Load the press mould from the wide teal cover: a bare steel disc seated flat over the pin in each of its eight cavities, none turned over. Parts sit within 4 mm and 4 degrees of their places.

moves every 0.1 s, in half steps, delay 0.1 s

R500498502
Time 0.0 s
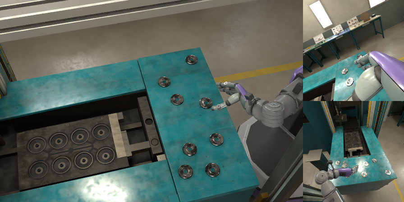C555 R564780442415550516523508597093t515490622i521603619m504605623r487605619l472601598e619764424

E510493
E535477
E564459
E582447
E578450
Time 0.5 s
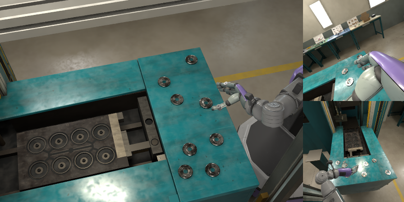C555 R564780442415550516523508597093t515490622i521603619m504605623r487605619l472601598e619764423

E553466
hold
hold
hold
hold
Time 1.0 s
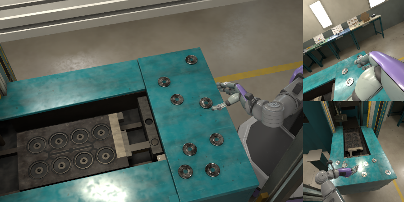C555 R564780442415550516523508597093t515490622i521603619m504605623r487605619l472601598e619764423

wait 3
Ri499500500m500495501r500499500
Ri497500500m500474499r500482503l500494503
Ri495500500m501447484r501452496l501474507
Rm502442468r502438475l507445495
Ri497500500m502461467r503449462l509442475
Rr503473464l507460467
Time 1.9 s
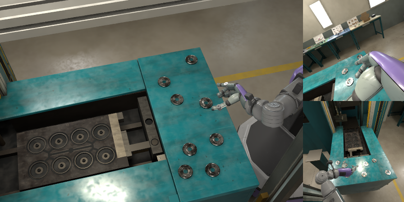C555 R564780442415550516523508597070t515490622i516603619m505546602r489548608l476559602e619764423

Rm501495491r501492484l504485478
Rr501498495l503496490
R500500504t500502500i500499501m500499498r500499495l502499495
R492506514500494491500t500505500i500496501
R482514529503488483500t500508500i500493502
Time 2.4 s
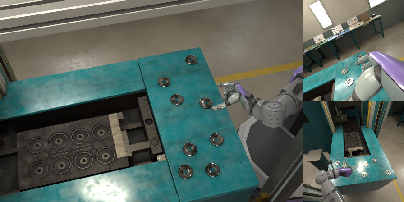C555 R564780442415550516523508597063t515491622i515603619m506536587r491532580l482532571e619764425

R469524547504480472500t500507500i500491502
R461532561505474464500t500514501i500488503m500499499r500500498
R459534569505468459500t500501500i500496501m500500501r500500499l500500501
R461534572505464459500t500501500m500500501
R468530574503460463500
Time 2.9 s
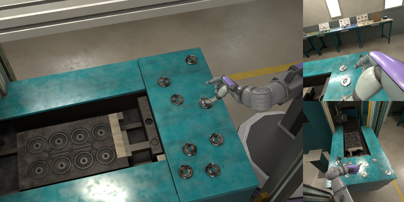C555 R556789455431572501503501600046t515502623i515591622m506536587r491531578l482532570e611763443

R472526574503458467500
R478522572502458471500i500501500
R479518569505458475500
R484514565504460481500m500500499
R489508560503464486500
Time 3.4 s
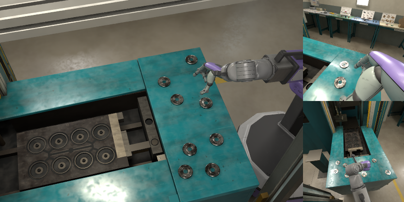C555 R550796472455588483467501594048t515502622i515593622m506536587r491532578l482532570e606762467

R494504547502472492500
R496500532502482497500
R498500515501490498500
hold
hold
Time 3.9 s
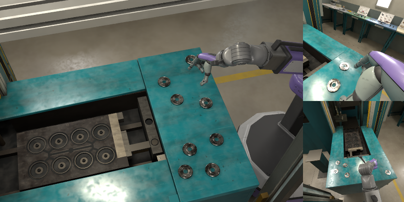C555 R549797480464590477450503586048t515502622i515593622m506536586r491532578l482532570e606762477

hold
B499498501
B498495504
B497491507
B496488509
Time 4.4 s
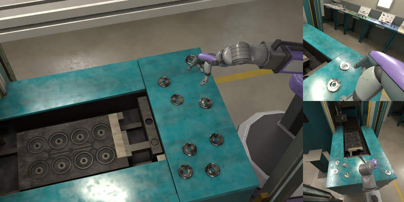C555 R549797480465590476449502586048t515502622i515593622m506536586r491532578l482532570e606762477

B494484511
B493481514
B491477517
B490473520
B489470522
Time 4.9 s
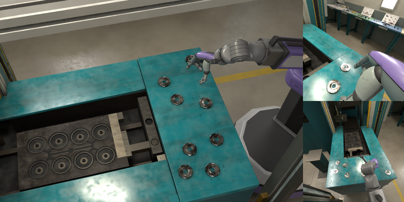C555 R547797482466590475444502583048t515502622i515593622m506536586r491532578l482532570e604762483

B488467525
B487463527
B486460529
B485458531
B484454534
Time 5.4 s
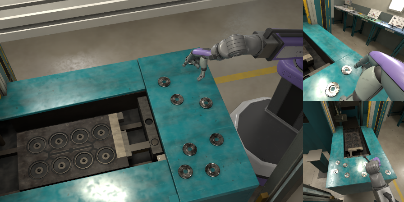C555 R544797486469590471436502577048t515502622i515593622m506536586r491532578l482532570e601762492

B483451536
B483449538
B482445540
B481443541
B479441544
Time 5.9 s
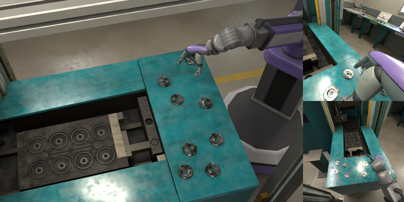C555 R539797490473590467426502567048t515502622i515593622m506536586r491532578l482532570e594762504

B479439545
B479437546
B478435548
B478433549
R499498503 B477431550
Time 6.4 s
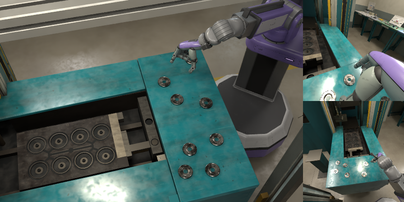C555 R533797494479590463415502553048t515502622i515593622m506536586r491532578l482532570e585762517

B477430551
B477429552
B476428553
B476428552
B476427553
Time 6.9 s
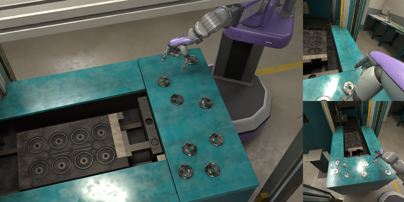C555 R525796497487590459407502536048t515502622i515593622m506536586r491532578l482532570e571762530

B476427554
B476426554
B476425554
B476427553
B476427554
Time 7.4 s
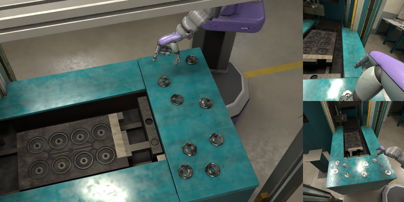C555 R516797498495590458401503516048t515502622i515593622m506536586r491532578l482532570e555762539

B476427554
B476428553
B476429552
R500500500 B477431551
B477431551
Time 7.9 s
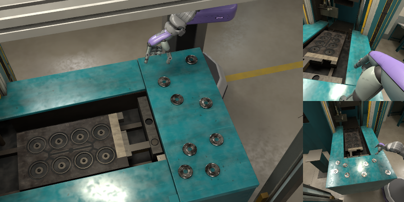C555 R508797498504590458400503497048t515502622i515593622m506536586r491532578l482532570e538762546

B478432549
B478435547
B478436547
B479438546
B480441543
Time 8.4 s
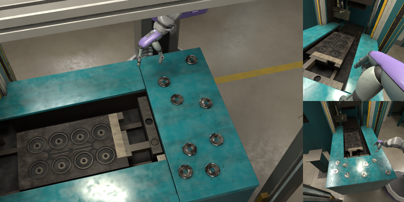C555 R499797496512590459403503478048t515502622i515593622m506536586r491532578l482532570e521762549

B481442542
B482445540
B482447539
B482450537
B483453535
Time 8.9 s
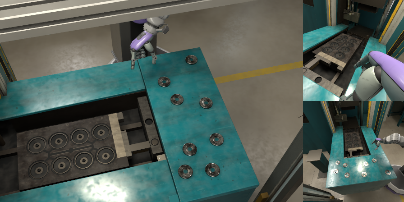C555 R494797493517590461406503465048t515502622i515593622m506536586r491532578l482532570e507762549

B485456532
B486459530
B487462528
B488465526
B489469523
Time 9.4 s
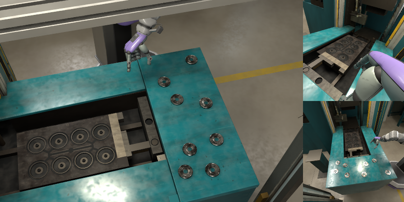C555 R490797491521590463411503455048t515502622i515593622m506536586r491532578l482532570e497762547

B490473520
B491475518
B492478516
B493483513
B495487510
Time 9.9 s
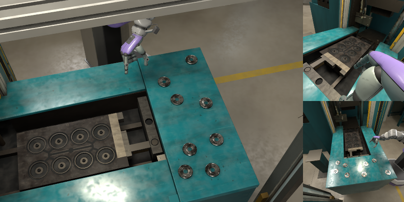C555 R487797489524590465414503449048t515502622i515593622m506536586r491532578l482532570e491762546

B496490508
B498493505
hold
hold
hold
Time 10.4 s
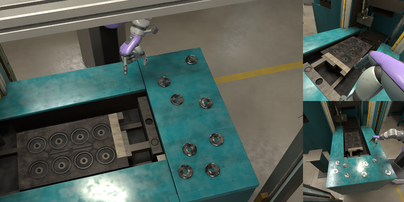C555 R487797489524590465415503448048t515502622i515593622m506536586r491532578l482532570e489762546

hold
hold
R509508505
R522520511
R539536516
R552546522
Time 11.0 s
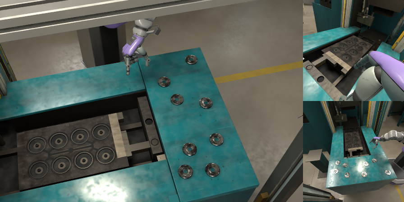C555 R491801491524590465415502448048t515502622i515593622m506536586r491532578l482532570e493765547

R563558526
R569564529
R570568530
R569568529
R562566525
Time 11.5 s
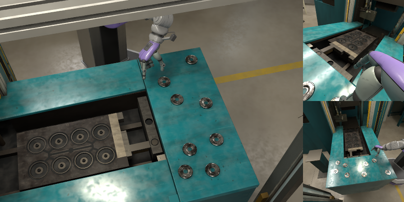C555 R509817498524590464415502448048t515502622i515593622m506536586r491532578l482532570e507779554

R550560521499500497500
R536546517
R523532512
R510516506
hold
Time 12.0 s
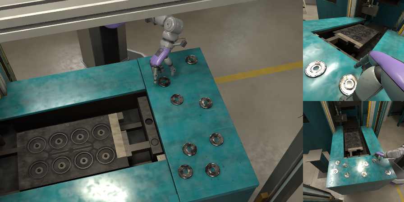C555 R518828501525590464414503448048t515502622i515593622m506536586r491532578l482532570e514788557

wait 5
R497498501
hold
hold
R498498499
hold
R498506499t500502500i500497500
R500518500t500504497i500495496
R501526498i500495495
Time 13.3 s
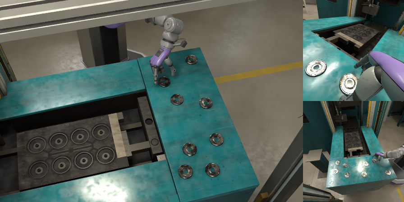C555 R518829501525590464415503448046t515503622i515591622m506536586r491532578l482532570e513789557

R502526497t500503496i500495492
R502520497t500504494i500496493
R502514497502502501500t500503494i500496493
R500512496t499504494i501496493
R500510496t499506492i501495493
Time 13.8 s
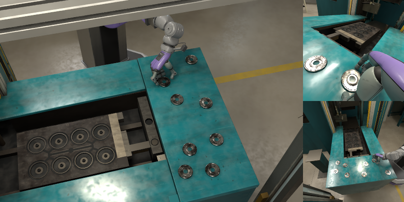C555 R519834500524590464414503449036t517509614i516583611m506536586r491532578l482532570e514793556

R500508496t499507494i501495496
Rt499506496i500495498
Rt499503500i500497499
Rt499503501i500495499m500499498r500499497l501500499
R498498499t500504499i501495498m500499497r500499496l501500497
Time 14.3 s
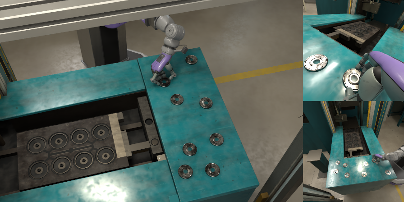C555 R519836500524590464414503449027t516515608i516578605m506536586r491531578l482532570e515794555

Rt500506499i501495499m500499497
R495490497m500499497r500499497l501500498
R490476494r500499497
R478462482t500507498i500493498m500499498l501500499
R461454465498502499500
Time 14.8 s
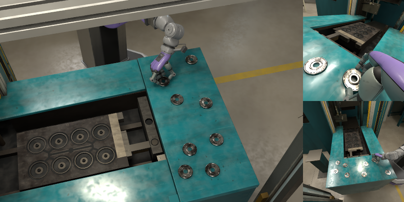C555 R517831498524590465414503449026t516515608i516578605m506534582r491530574l482532566e513790554

R441454446498506499500t500509498i501492498m500499498r500500497l501500499
R426464433500508500500
R419478426500510500500t500510497i501490497m500500497r500500497l501500498
R413488423499512502500
R411496423499512502500t501512497i502489497m500500498r500500497
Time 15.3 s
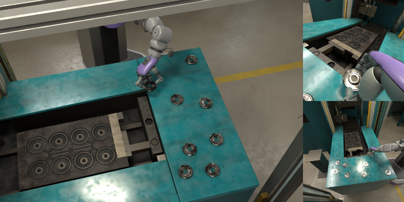C555 R496824479521590463410503456025t516516608i516578605m506534578r492530571l482531563e501784538

R413498423497512501500i502487496m500499498r500500497l501500499
R412500422497510501500
R413500423499510502500t500514496i502486495m500500498r500500497l501500499
R413500423500512500500
R413500423500512500500t500515496i502485495m500500498r500500497l501500499
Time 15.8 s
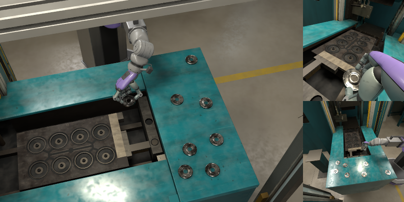C555 R477824461518591462407503463025t517516608i516578605m506533576r492530569l483531562e486783518

R413506423497512501500t501516495i503484494r500500497
R415516424497512501500
R423532430499510502500t501517495i503483494m500500498r500500497l501500499
R434548442499508502500t500518494i502482493
R452552460
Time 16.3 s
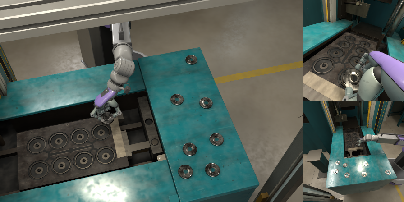C555 R456830443515590460404503472024t517516608i517578605m506533573r492530567l483531560e472788499

R472548476t501519493i503480492m501499498r499500497l501500499
R486532489t501520493
R497514498
R499502502t500521492i504479491m500500499r500500498l501500499
hold
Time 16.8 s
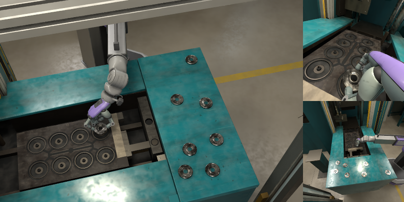C555 R452837439514590459404502472024t518516609i517578605m507532571r492529565l483531558e469795496

hold
hold
hold
R502498504
hold
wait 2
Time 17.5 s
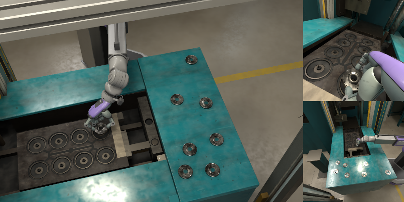C555 R452837439514590459404502472024t518517609i517578606m507532571r492529564l483531557e469795496

R499502502
R497508501
R496510502
R498512503
R498518503
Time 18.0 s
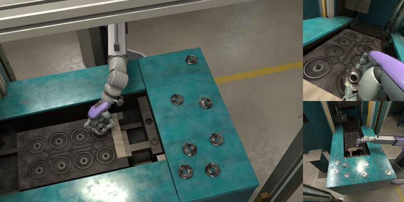C555 R452840440514590459404502472024t518517609i517578606m507532571r492529564l483531557e469797496

R499522502
R500520500
R502516501
R501512503
R499508502
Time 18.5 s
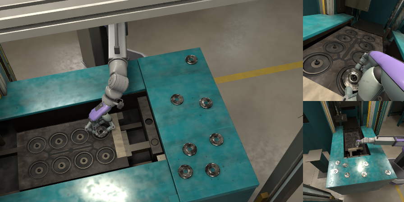C555 R452845440514590459404502472024t518517609i517578606m507532571r492529564l483531557e469801496

hold
hold
R499500502t499511497i501489497m500500499
R498494503t499500500i500499500m500499500r500499500l499500500
R498484508t500499500i500501500m500500501r500500501l499500500
R499472509m500500501r500501500l501500500
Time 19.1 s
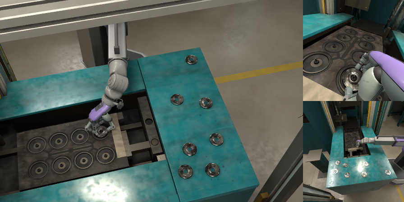C555 R452843440514590459404502472024t518516609i517578606m507532571r492529565l482531557e469800497

R504456509t500498501i500502501r500501500l501500500
R514440511t498495503i498505506m500501507r500500504l500501504
R532426517500494500500t497492507i498508510m499502510r499500506l500500506
R551422524498490499500t498492510i498509513m499502510l500501510
R571432533498488499500t499491509i500506510m499503508l500500505
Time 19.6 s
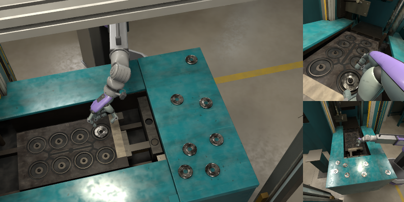C555 R458829444516590459405502469038t515508616i515587616m506534581r492530570l482531563e473787501

R586448540498488499500m500502505r500501503
R593470544498486499500t500497503i500503502m500502504r500501503l500501502
R599486545500486500500
R601494546501486498500r499501503l500501502
R601496546499486497500r499501503l500501502
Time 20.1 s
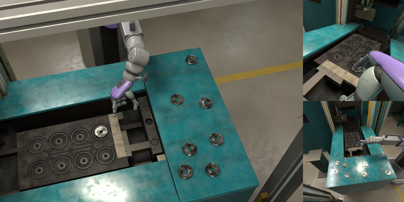C555 R482821454520590461409502459047t515502622i515593622m506536587r492531575l482532567e490782513

R601498546499484497500
R601498546498484499500r500500502l500500502
R601498546498484499500
R601500546499486497500l501500503
R601504546501486498500l501500502
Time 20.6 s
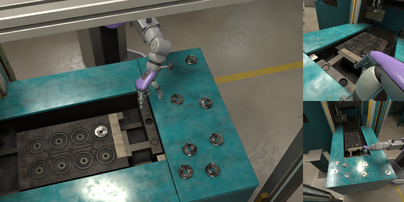C555 R511821467526589463416503446047t515502622i515593622m506536587r491531578l482532570e507782525

R596508546501486498500
R589514542500488500500
R578520537498492499500
R556526527
R533524515501498498500
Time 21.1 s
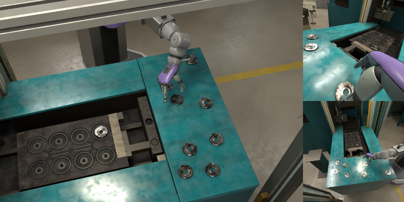C555 R530826476529589464420502440047t515502622i515593622m506536587r491531579l482532570e523786534

R515514506
hold
hold
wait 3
R496498500
hold
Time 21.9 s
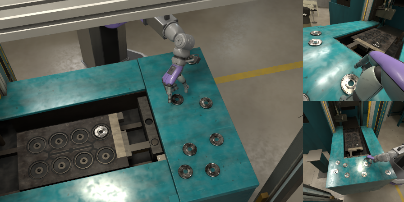C555 R532828477529589465420503440047t515502622i515593622m506536587r491531579l482532570e524787535

hold
hold
R497512501t500502500i500497500
R497526501t500504497i500495497
R500530500t500504496i500495495
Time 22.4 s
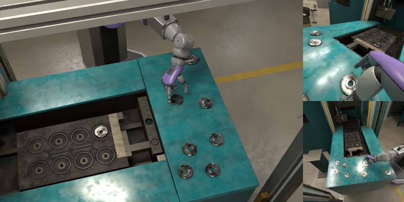C555 R532829476529589465420503440046t515503622i515591622m506536587r491531579l482532570e524790535

R501526498t500503496i500495492
R501518498t500503494i500496493
R501512498t499503495i500496493
R502512497t498505494i500496493
R500510496t499507493i501496493
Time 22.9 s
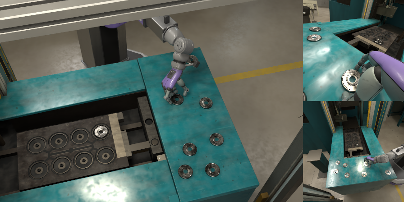C555 R532834476530589465420503440036t517509614i515583611m506536587r491531579l482532570e524793534

R500508496t499507494i501496495
Rt499506496i501495498
Rt498502501r500500499
Rt499503501i500495500m500499498r500499497l501500499
R498498499t500504499i501495498m500499496r500499496l501500498
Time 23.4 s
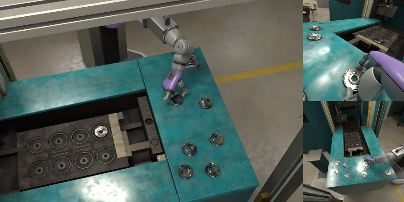C555 R533835475529589465420503440027t516515609i516578606m506536586r491531578l482532570e525794533

R498496499t500505498m500498496l501499497
R495484497r500499496
R486470492t500506499i500495499m500499498
R469458477t500507499i500493499r500500497l501500499
R452452460500502500500m500500498r500500497l501500499
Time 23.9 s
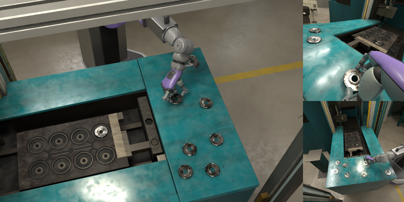C555 R530831473529589465420503440026t516515608i516578605m506534582r491530574l483531566e523790531

R433458444498506499500t500508498i501492498m500500498r500500497l501500499
R421470434498510499500t500510497i501491497m500499498r500499496l501500499
R415482428500512500500
R413490427499512502500t501511497i502489497m500499498l501500499
R415496428499510502500
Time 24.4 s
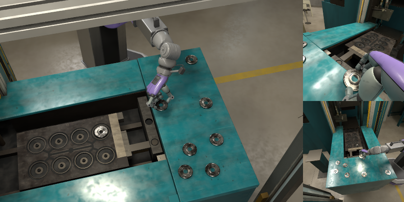C555 R511824456527589463416503446025t517516608i516578605m506533579r492529572l483531564e509784516

R414498430498510499500t501512497i502487496m500500498r500500497l501500499
R414498430498510499500
R415498428499512502500t501514496i502486495m500500498r500500497l501500499
R415498428499512502500
R415498428499512502500t500515496i502485495m501500498r500500497l501500499
